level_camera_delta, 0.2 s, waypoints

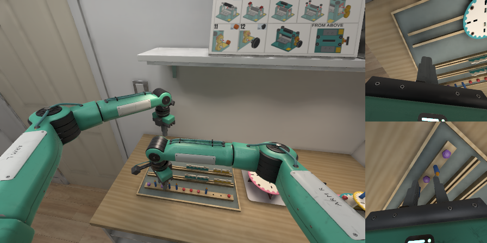R -87 565 358, 0 100 0, -59 0 80, 30. L -94 465 581, 1 100 -1, 81 -1 -59, 0. Base. Camera 613, 0 55 83, 100 0 0

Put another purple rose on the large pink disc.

R500514500500500500500 L500500500500500500501 B500500500
